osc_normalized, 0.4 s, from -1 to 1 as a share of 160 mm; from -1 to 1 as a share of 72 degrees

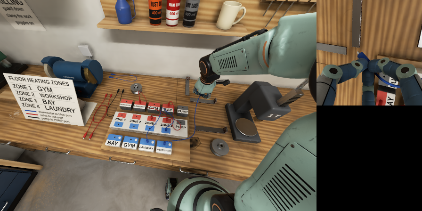R 486 28 196, 28 -17 -94, -84 44 -33, 1, tips 0 -11 148, 7 2 143, -7 2 143. Base. Camera 41 219 675, 57 7 -82, 13 -99 0

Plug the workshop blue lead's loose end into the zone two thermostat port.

[-0.111, 0.316, 0.486, 0.055, 0.119, 0.043, 1.00, 0.000, 0.000, 0.000, 0.000, 0.000, 0.000, 0.000, 0.000, 0.000, 0.000, 0.000, 0.000]
